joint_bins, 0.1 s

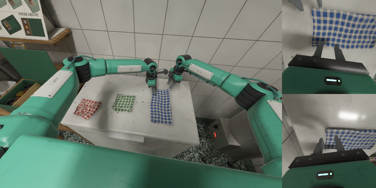R joints 74 24 -85 65 -91 79 112, 703 -122 70, -9 20 -98, -95 -31 2, 38. L joints 79 16 -98 76 -87 66 -35, 641 -14 68, -5 -25 -97, -100 5 3, 38. Torso joints 720. Base. Head 9 52. Camera 132 11 654, 61 9 -79, 15 -99 0

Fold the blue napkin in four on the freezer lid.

126 130 129 129 128 124 141 88 126 122 130 113 132 130 119 87 128 128 128 128 128 128
